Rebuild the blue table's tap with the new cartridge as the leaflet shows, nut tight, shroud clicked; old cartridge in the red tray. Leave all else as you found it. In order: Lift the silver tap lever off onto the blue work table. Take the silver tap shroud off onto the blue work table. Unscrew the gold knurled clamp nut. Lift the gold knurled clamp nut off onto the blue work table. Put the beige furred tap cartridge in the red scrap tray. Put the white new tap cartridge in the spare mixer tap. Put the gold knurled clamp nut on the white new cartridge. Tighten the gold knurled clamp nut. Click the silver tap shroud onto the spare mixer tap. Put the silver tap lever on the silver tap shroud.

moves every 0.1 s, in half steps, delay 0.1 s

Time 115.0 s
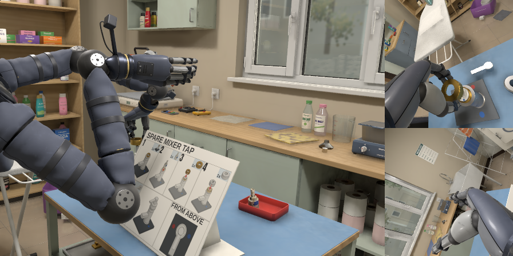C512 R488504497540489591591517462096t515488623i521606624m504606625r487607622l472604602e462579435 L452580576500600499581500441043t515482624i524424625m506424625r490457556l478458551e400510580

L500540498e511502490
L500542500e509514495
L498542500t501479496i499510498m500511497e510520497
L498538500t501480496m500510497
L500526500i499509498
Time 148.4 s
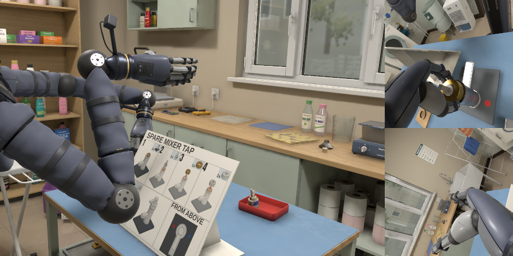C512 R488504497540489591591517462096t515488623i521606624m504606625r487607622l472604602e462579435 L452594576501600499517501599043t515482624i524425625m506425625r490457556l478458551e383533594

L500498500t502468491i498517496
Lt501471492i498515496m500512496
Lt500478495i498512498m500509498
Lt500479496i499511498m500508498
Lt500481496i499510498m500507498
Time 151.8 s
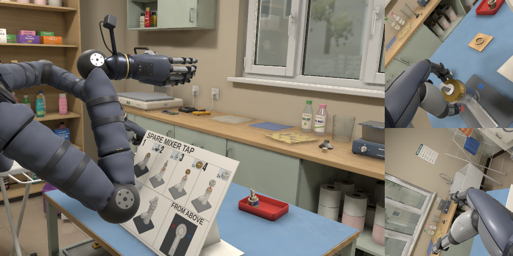C512 R487504497540489591591517462096t515488623i521606624m504606625r487607622l472604602e463579435 L452594576500600500413500450056t515489624i523418625m506418625r490460566l479461559e360523602

L502500500502390502500
L502500500502388502500e598514462
L500502498500386502500
L500500500500386502500e582518454
L498502498498388502500e580490451
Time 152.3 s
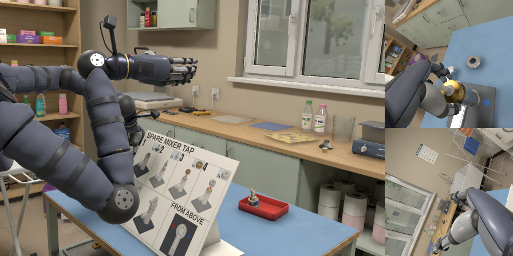C512 R488504497540489591591517462096t515488623i521606624m504606625r487607622l472604602e462579435 L452594576501600500498500400056t515489624i523418625m506418625r490460566l479461559e383527594

Re499500496 L498502498498388502500e573462447
L500498498500392502500e565454447
L500496498500430502500e539468464
L502496500500472502500
hold
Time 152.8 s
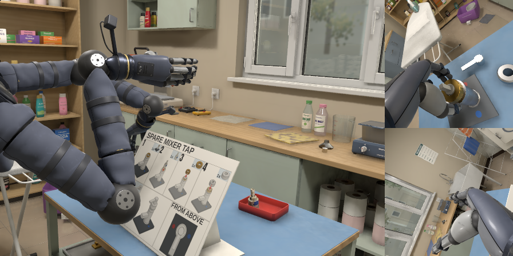C512 R488504497540489591591517462096t515488623i521606624m504606625r487607622l472604602e463579435 L452594576500600500572500431056t515489624i523418625m506418625r490460566l479461559e399521582

L498500500498500500500
Lt500496500i500503500m501503500
Lt500488500i500512500m501512500
L500502500500502500500t500492500i500508500m500509500e502490498
L500502500500504500500t500490499i500504499m500504499l500500499e501482496
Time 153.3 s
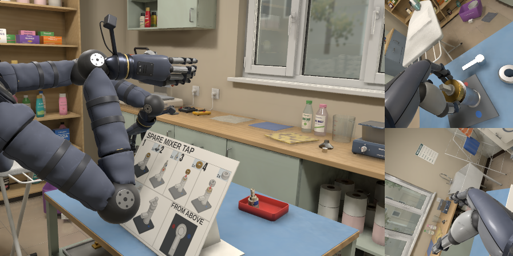C512 R488504497540489591591517462096t515488623i521606624m504606625r487607622l472604602e463579435 L452594576500600499573500431046t515484625i524423626m507423626r490460566l479461559e400520582

L500500500500506500500t502474494i499510498m499510496r500500498l500500498e501482496
L500500500500520500500t503459486i498518495m499517493r500500497l500500497e494486503
L500500500500536500500t503457484i498521495m499519493
L498500502500566500500t503456483i498524494m500522493r500500497l501499497
L498500502500594500500r500500497
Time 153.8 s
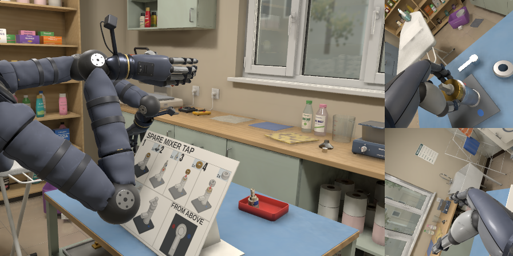C512 R488504497540489591591517462096t515488623i521606624m504606625r487607622l472604602e462579435 L452594576500600499557500418042t516481624i524424625m505424625r490460563l479461557e399516582

L498500502500608500500l501499498
L500500502500610500500t504457483i497523494r500500497l500500498
L500500502500610500500t504459485i497521495m500520493l500500498e427482542
L500500502500610498500t503462486i497520495m500519494r500499497l500500498
L500500502500610498500t503463488i498519496m500518495l500499498
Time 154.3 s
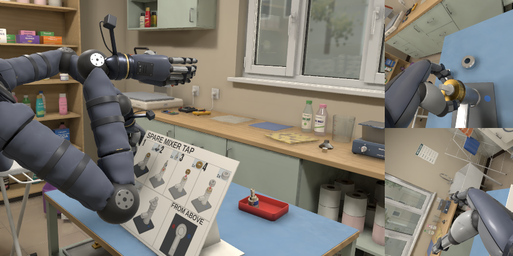C512 R487504497540489591591517462096t515488623i521606624m504606625r487607622l472604602e462579434 L452594576499600500462499408042t515482625i524425625m506424625r491460559l479460553e384511592

L500500500500608498500t503465489i498518496m500517495e403518542
L500500502500600500500r499499499
L500500502500592500500t503466489i498517496m500517495l500499499
L500500500500584498500r499499499
L500500500498570498500
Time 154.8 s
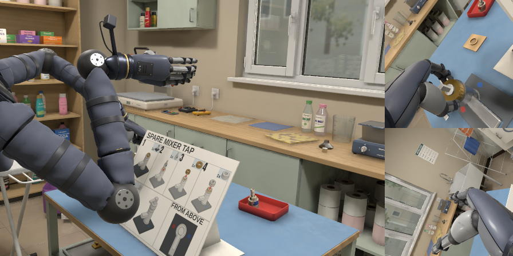C512 R487504497540489591591517462096t515488623i521606624m504606625r487607622l472604602e462579434 L452594576499600501403499475042t516481624i524424625m506424625r490459557l478459551e363513601

L500500500498556500500t502465489i497519496r500498499
L500500500500552500500
L502500500500552500500t502464488m500518494e493522505
L502500502500554500500e488558512
L500500502500556500500e491568509
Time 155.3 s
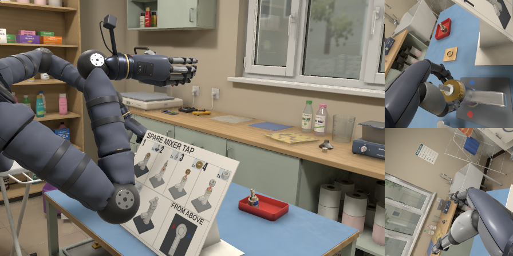C512 R487504497540489591591517462096t515488623i521606624m504606625r487607622l472604602e463579435 L452594576499600501404499528043t515482624i523424625m506424625r490457556l478458551e359512601

Re500500500 L500500502500558498500e499566504
Re498500500 L502500500500564500500e512570500
L502500500500580500500
L500500500500596500500
L500502500500606500500
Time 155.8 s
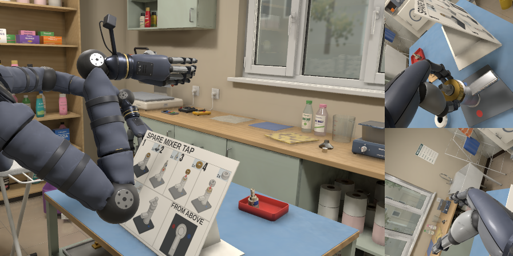C512 R487504497540489591591517462096t515488623i521606624m504606625r487607622l472604602e462579435 L452594576500600501439500579043t516482624i523424625m506424625r490457556l478458551e361529602

L500500500500608500500
L500500500500594502500
L500500500500574502500
L500500498500556502500e552496471
L498500498502544502500
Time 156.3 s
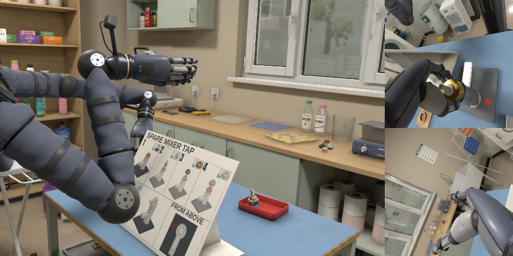C512 R488504497540489591591517462096t515488623i521606624m504606625r487607622l472604602e462579435 L452594576501600499516501599043t517482624i523424625m506424625r490457556l478458551e382535594

L498500500502534502500e530488482
L498500500500524502500t497463488m501517495
hold
Lt495462487i499520495
hold
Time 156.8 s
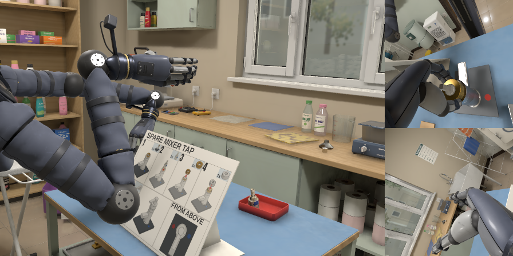C512 R488504497540489591591517462096t515488623i521606624m504606625r487607622l472604602e462579434 L452594576500600500537500593043t520482625i522424625m506425625r490457556l478458551e389533590

hold
L498500500500516500500t494463487
L498500500500530500500
L498500500500534500500
L498500500502534500500
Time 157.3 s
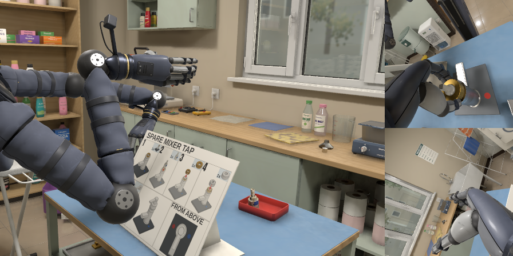C512 R488504497540489591591517462096t515488623i521606624m504606625r487607622l472604602e462579434 L452594576500600500548500588043t519482624i522424625m506425625r490457556l478458551e391533589

L498500500500534500500t493463487
L500500500500532500500
L500500500500522500500t491463487
hold
Lt489463487
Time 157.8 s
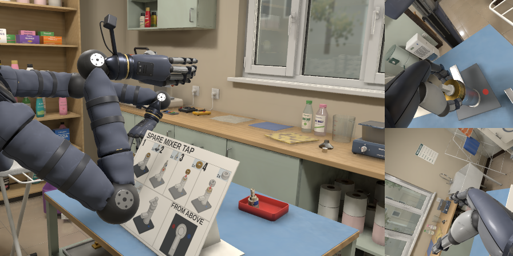C512 R488504497540489591591517462096t515488623i521606624m504606625r487607622l472604602e462579435 L452594576501600500566500575042t521482624i522424625m506425625r490457556l478458551e396533586

hold
L500500500500506500500t488463486i500520495
L500500500500516500500
L502500498500526500500t488463487i500518496e516490488
L503500495502532500500
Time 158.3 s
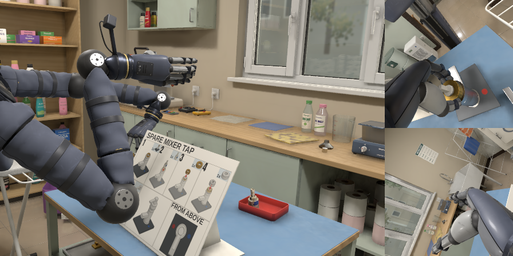C512 R487504497540489591591517462096t515488623i521606624m504606625r487607622l472604602e462579435 L452594577500600499570500572041t520481624i524426625m506424625r490457556l478458551e396533585

L503500495502532500500t487464487
L503500495500522500500
Lt485465488i498516497
hold
Lt487467488i498512497
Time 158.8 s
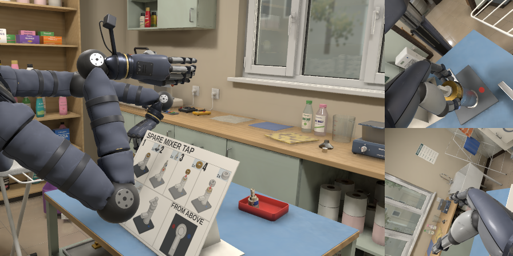C512 R487504498540489591591516462096t515488623i521606624m504606625r487607622l472604602e462579435 L451594578500600500580500560040t517481624i525428625m506423626r490457556l478458551e399532583

L503500495500500500500t487469489m501518494
hold
hold
Li498510498
Lt494474492i498508498m500516495
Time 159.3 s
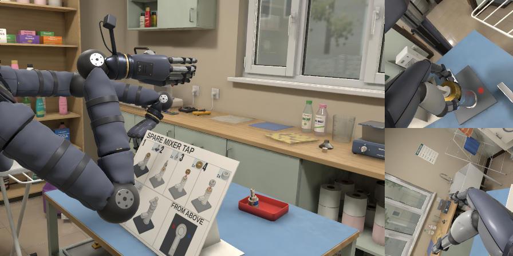C512 R487504497540489591591517462096t515488623i521606624m504606625r487607622l472604602e462579435 L451594578500600500579500562039t515480624i525429625m508422626r490457556l478458551e398532584

L507498489t496489498i499503500m500507499
L510498484500508498500t500501500i500499500m500499500
L510498484500506498500t499502500i500498500m500498500
L508500487498500498500t497503500i500498500m500497500
R502500498 L503500494498484500500t498503500i499498500m500496500
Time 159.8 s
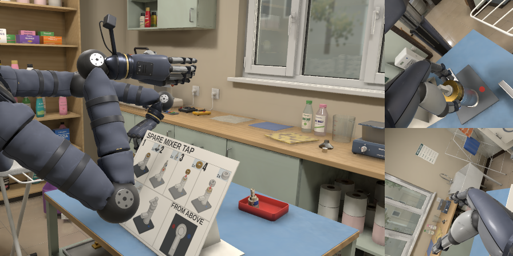C512 R487504497540489591591517462096t515488623i521606624m504606625r487607622l472604602e462579435 L452594577500600500580500560046t516483624i526424625m508420626r490457556l478458551e399532583

L500500498500466500500t499507500i499495500m499495500r500502504l500501503
L498500502500438500500i498494500m499498500r500501503
L498500502500412498500t500503500m499501500r500502507l501502506e444502546
L498500502500398500500i499498500r500500504l500501504
L498498500500394500500t500498500r500500504l500500503
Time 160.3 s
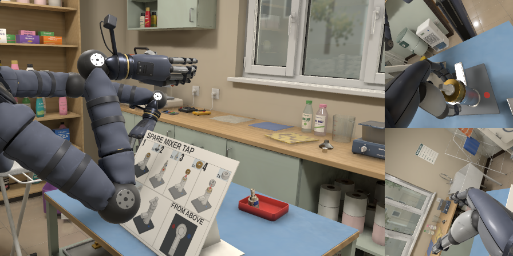C512 R487504497540489591591517462096t515488623i521606624m504606625r487607622l472604602e463579435 L452594576500600501539499592057t515490624i524418625m507417626r490459561l479460555e392533589

L498498500500392498500r500500502l500500502e402496552
L498498500500396498500r500500502
L500498498498428498500
L500498498498470498500r500500502l500500501
Lr500501501
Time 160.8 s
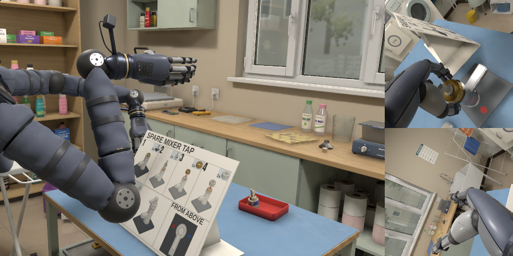C512 R487504497540489591591516462096t515488623i521606624m504606625r487607622l472604602e463579435 L452594576500600501460499592056t515488624i524418625m507418626r490459564l478460558e369532600

Lr500501501
hold
Ll501501501
hold
L498502500
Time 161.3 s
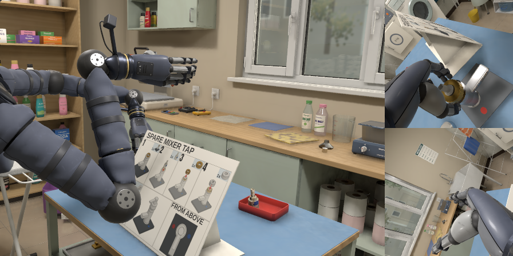C512 R487504497540489591591517462096t515488623i521606624m504606625r487607622l472604602e463579435 L452594576500600500460500591055t515488624i524418625m507418626r490460566l478461559e368532600

R502500498 L500502500
hold
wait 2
Lt500493500i500507500m500507499
Lt500488500i500512500m500513499
Lt500488500i500512500
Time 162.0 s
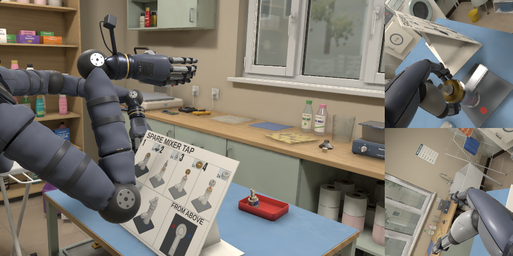C512 R487504497540489591591517462096t515488623i521606624m504606625r487607622l472604602e463579435 L452594576500600500460500591053t515487624i524419625m507419626r490460566l479461560e368532600

Lt501493499i499502500m499503499l500500499
Lt502475494i498509498m499509496r500500497l500500498
R498500502 L498500502t504459486i498517495m499517493l501500497
Lt504457484i498520495m499520493r500500497
R500500500 Lt505456483i498524494m500524492r500500497l501499497
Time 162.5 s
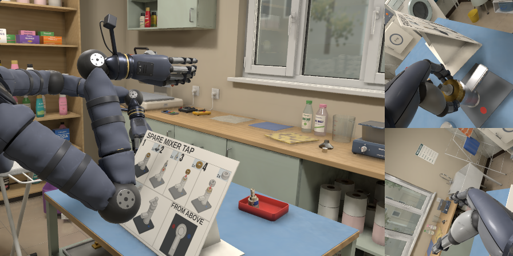C512 R487504497540489591591517462096t515488623i521606624m504606625r487607622l472604602e463579435 L452594577500600500460500592043t515482624i524423625m506423625r490460564l479461558e368532600

Lm500524492r500500497
R500500498 L502498498l500500498
R500500498 Lt505457483r500500497l500500498
Lt505458484i497522495m499522493l500500498
Lt505459485i497521495m499521493r500499497l500499498
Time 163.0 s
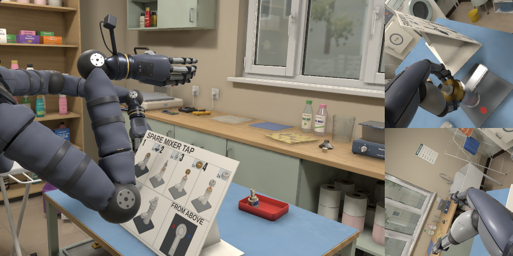C512 R487504497540489591591517462096t515488623i521606624m504606625r487607622l472604602e463579435 L452594577500600500460500591042t515481624i525424625m506424625r490460560l479461554e368532600

Lt504461486l500499498
Lt504462487i497520495m500520493
L500498498500510500500t504463488i497519496m500519494r499499499l500499499
L500498498500520500500t504464488l500499499
L500498498500526500500
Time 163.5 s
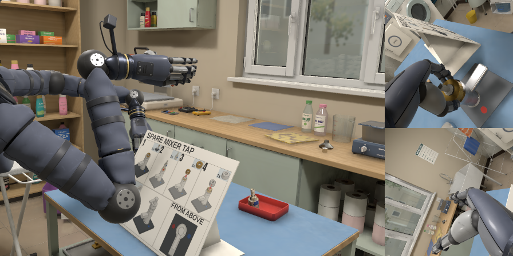C512 R487504497540489591591517462096t515488623i521606624m504606625r487607622l472604602e463579435 L452594576500600501464500593043t516482625i524424625m506424625r490459557l478459552e369533600

L498498498500528500500t501464488m500518494r500499499e525500490
L498498498500530500500t499463487i498520495
L496498499500530500500
L494498499500520500500t495462487i499521495m501517494r500499499
R498498500 Lt493461486i499522495m502518494
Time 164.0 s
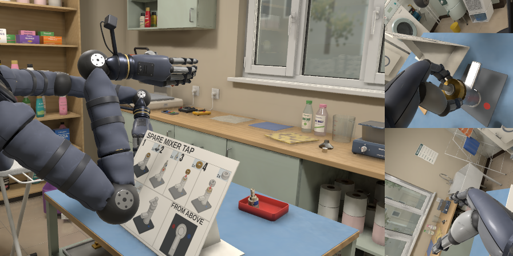C512 R488504497540489591591517462096t515488623i521606624m504606625r487607622l472604602e462579434 L453594576501600500487500599041t523481624i522424625m504426625r490458556l478458551e375533597

Lt491461486
hold
L498498498500500500500t489461486i499521495
hold
Lt488461486
hold
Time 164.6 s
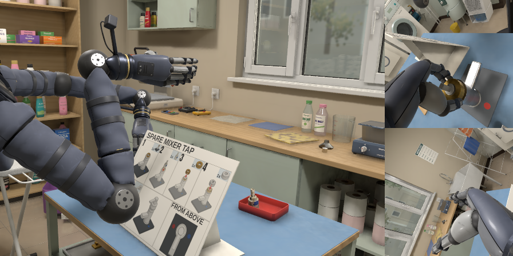C512 R488504497540489591591517462096t515488623i521606624m504606625r487607622l472604602e462579435 L453594577501600500486500599042t522481624i523424625m505426625r490457556l478458551e376533597

L500500498500500500500t488461486i499521495
hold
Lt488461485i499521495
hold
hold
L500500500500500500500
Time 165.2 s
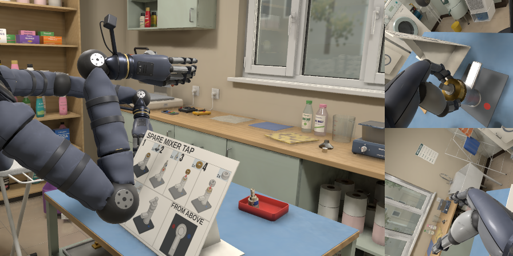C512 R487504497540489591591517462096t515488623i521606624m504606625r487607622l472604602e462579435 L453594577501600500484500599042t518482624i524424625m505426625r490457556l478458551e375534597

hold
Lt490461485m501518494
hold
L500500498500506500500t495473493i499513497m501512496
R500500500 L496498499500512500500t498494499i500503499m500503499
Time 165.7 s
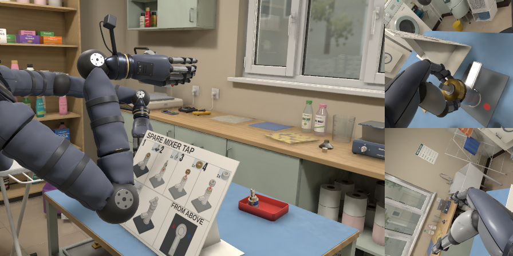C512 R487504497540489591591517462096t515488623i521606624m504606625r487607622l472604602e462579435 L453594577501600500482500598042t516482624i524424625m506426625r490457556l478458551e375534598

L492498499500516502500t510503501i499499500m499498500
Lt508504500i500498500m500497500
L492498499t506504500i500497500m500496500
R496498501 L494498501t503505500i500495500m500495500r500501501l500500501
Lt501513500i500487500m500487500r500502504l500501504
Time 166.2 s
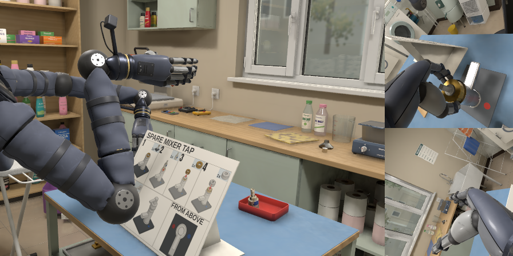C512 R488504497540489591591517462096t515488623i521606624m504606625r487607622l472604602e462579435 L452594576500600500489500599049t516486624i524422625m506423625r490457556l478458551e376534597

Lt499514500i500485500m501485500r500503505l500501503
L502500500t499510500i500491500m501489500r500501506l501502506
R500500498 Lt499504500l500501503
Lr500500502l500500503
Lr500500502l500500502
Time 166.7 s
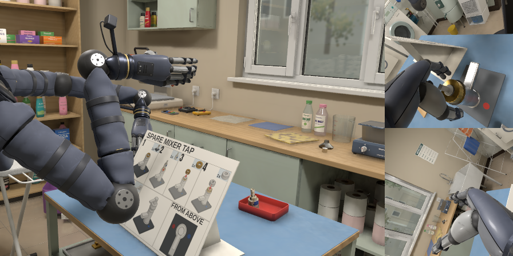C512 R488504497540489591591517462096t515488623i521606624m504606625r487607622l472604602e462579435 L452594576500600500490500599077t516500624i524407625m506408625r490460562l478460557e376534597

Lt500499500r500500502
Lr500500502
Lr500500502l501500501
hold
L500492500
L500470500
L500450500
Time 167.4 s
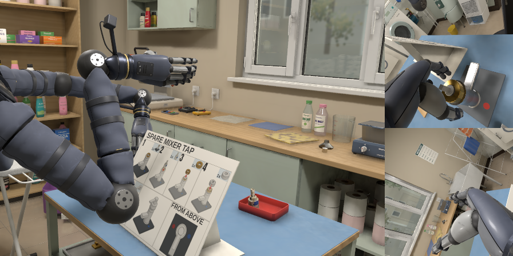C512 R487504497540489591591517462096t515488623i521606624m504606625r487607622l472604602e462579435 L452593576500600500490500599077t515499624i524407625m506408625r490460566l479460559e376533597

L500442500502498498500
L502450502502494498500
L511470509503488495500e490482503
L520494513505482491500e495488505
L525516519507478489500
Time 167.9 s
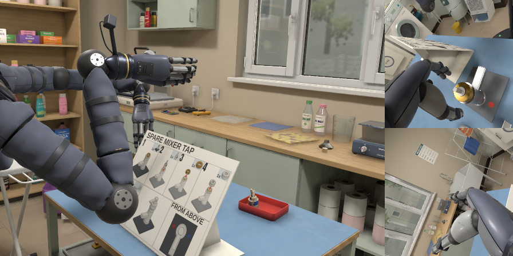C512 R487504497540489591591517462096t515488623i521606624m504606625r487607622l472604602e462579434 L454581578503600502483498599077t515499624i524407625m506408625r490460566l479460559e374528598

L527528522508474487500
L528534524510470484500
L524542525510468483500
L522544525510466483500
L521546523510466483500
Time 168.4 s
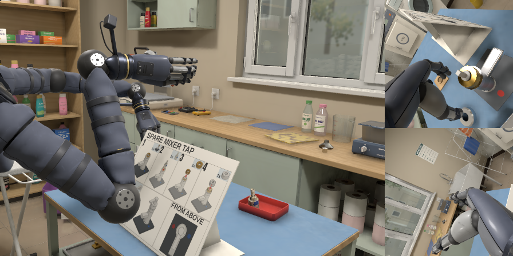C512 R487504497540489591591517462096t515488623i521606624m504606625r487607622l472604602e463579435 L461590584514598513457494590077t515499624i524407625m506408625r490460566l479460559e370530600

L521546523512468482500
L519548522512468482500e488506504
L517548522510468484500
L517546520510468484500
L514546516510472484500
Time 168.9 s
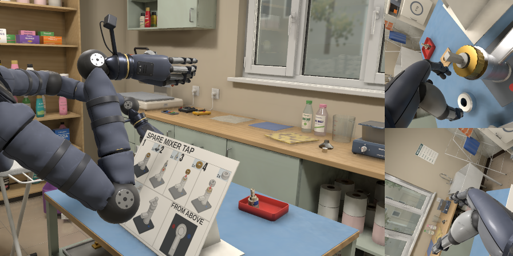C512 R487504497540489591591517462096t515488623i521606624m504606625r487607622l472604602e462579435 L467603591522594528431495572077t515499624i524407625m506408625r490460566l479460559e366533601

L512540514508474487500
L510534513507478489500
L508528511507482489500
L505524509505486491500
L505516505503490494500
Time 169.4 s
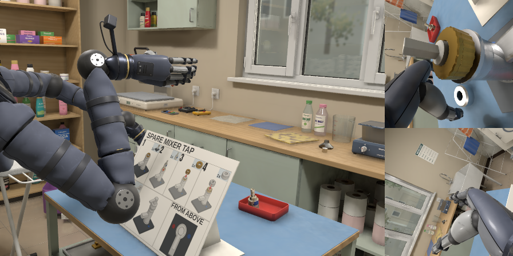C512 R487504497540489591591517462096t515488623i521606624m504606625r487607622l472604602e462579435 L470612595525589539417499556077t515499624i524407625m506408625r490460566l479460559e367536600

L503508504
L500502500502498500500
hold
L500500500
L503506504
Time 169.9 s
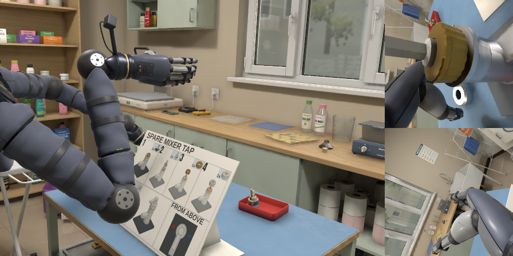C512 R487504497540489591591517462096t515488623i521606624m504606625r487607622l472604602e462579435 L470613596525588541415499553077t515499624i524407625m506408625r490460566l479460559e367538600

L505520509
L510534517e519508491
L511540519e527510490
L511538519
L508532515
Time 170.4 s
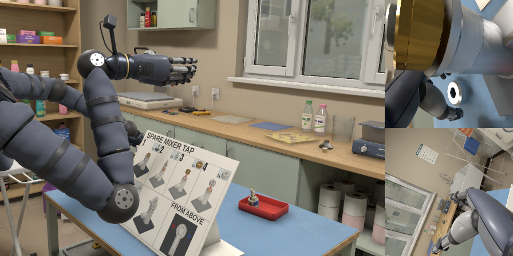C512 R487504497540489591591517462096t515488623i521606624m504606625r487607622l472604602e462579435 L472621600525588541415499553077t515499624i524407625m506408625r490460566l479460559e371539598

L508522511
L503512506
L500504502
hold
hold
Lt500493500i500506500m500506500
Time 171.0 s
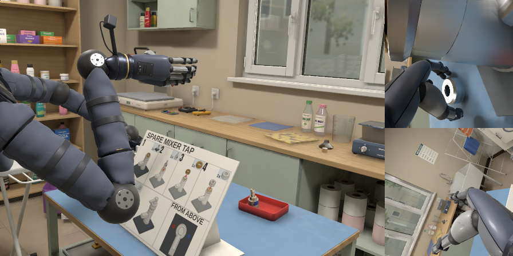C512 R487504497540489591591517462096t515488623i521606624m504606625r487607622l472604602e462579435 L474625602525588541415499553077t515499624i524407625m506408625r490460566l479460559e374542597

Lt500487500i500512500m500512500
Lt500487500i500512500m500512500
Lt500488500i500512500m500512500
Lt500494500i499503500m500503499
Lt501476496i499510499m500509497r500500498l500500498
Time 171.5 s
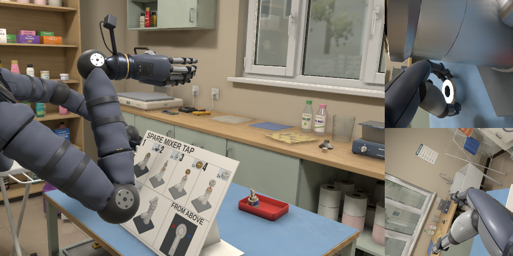C512 R487504497540489591591517462096t515488623i521606624m504606625r487607622l472604602e462579435 L474625602525588541415499553054t515488624i524420626m506420626r490460566l479460559e374542597

Lt503459489i498517497m499516495r500500497
Lt504455486i498521496m499520494l501500497
L500492500t505455485i498525495m499523493r500500497
L500470500m500524493r500500497l501499498
L500444498t505457486m500523494l500500498
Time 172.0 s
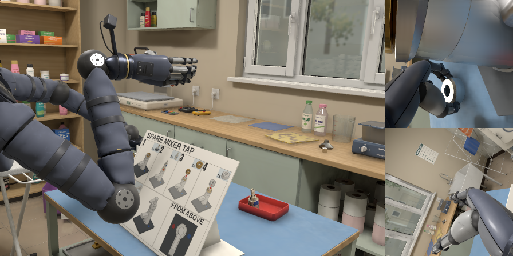C512 R487504497540489591591517462096t515488623i521606624m504606625r487607622l472604602e462579435 L474624602525588541415499553050t515485624i524420626m505420625r490460562l479460556e374542597

L497420496t504460487i497522495m500521494r500500497l500500498
L493404493t503464489i497519496m500518495l500500498e478450515
L490394489t502468492i498517497m501515496r500499497l500499498e472444514
L483394480t502472494i499515498m501514497l500499498e465448513
L476396471t502474495i499514498m501513497l500499498e461452509
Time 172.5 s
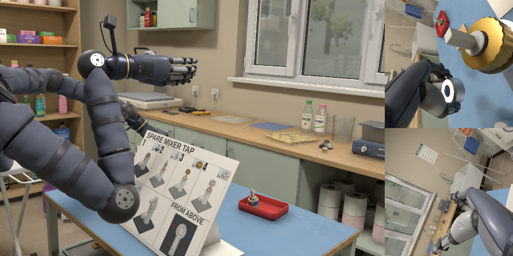C512 R488504497540489591591517462096t515488623i521606624m504606625r487607622l472604602e462579435 L472600600525587541415500553051t515486624i524420625m506420625r490459558l479459553e367531600

L466404462t501475495m500512497r499499498e457460510
L457414451i498513498l500499499e455466508
L452430444t502472494i498514498m500513497r500499499e456468506
L447452441t503467492i498517497m500516496r500498499
L449472440t503463490i498519496m500518495
